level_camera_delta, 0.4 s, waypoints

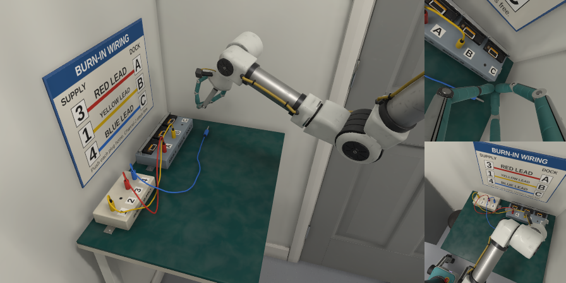R -43 535 917, -44 80 41, 27 -32 91, 1, tips 0 -9 200, 6 3 200, -5 3 200. Base. Camera 669, 0 60 80, 100 0 0

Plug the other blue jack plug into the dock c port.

R484500500482517519499t500508498i491495497m508496498 B500500500
